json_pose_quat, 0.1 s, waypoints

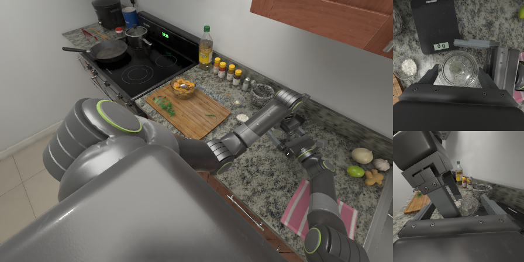R 655 101 1068, 34 94 0, 94 -34 0, 110. L 652 98 1064, 32 -12 -94, -34 -94 1, 90. Camera 109 53 1631, 41 42 -81, 71 -70 0
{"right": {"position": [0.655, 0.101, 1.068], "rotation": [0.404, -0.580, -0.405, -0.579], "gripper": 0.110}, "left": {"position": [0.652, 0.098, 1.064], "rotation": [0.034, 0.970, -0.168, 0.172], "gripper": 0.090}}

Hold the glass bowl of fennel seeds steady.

{"right": {"position": [0.655, 0.100, 1.068], "rotation": [0.402, -0.581, -0.408, -0.579], "gripper": 0.070}, "left": {"gripper": 0.083}}
